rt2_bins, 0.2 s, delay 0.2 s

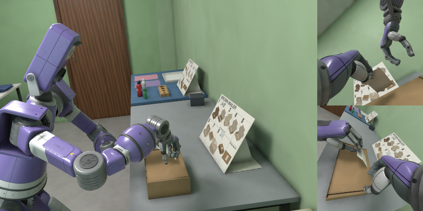R 568 -103 178, 0 0 -100, 50 87 0, 39, tips 15 20 124, 21 73 126, 4 74 125, -12 74 122. L 527 13 186, 88 3 -47, -47 -2 -88, 0, tips 15 -42 124, 20 -52 125, 5 -53 125, -12 -48 121. Base. Camera 488 -1155 779, 5 94 -33, 99 -9 -9

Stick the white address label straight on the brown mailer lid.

0 128 128 128 128 128 128 152 128 128 128 128 128 128 128 128 128 128 128 128 128 128 128 128 128 128 255 128 128 128 128 128 128 128 128 128 128 128 128 128 128 128
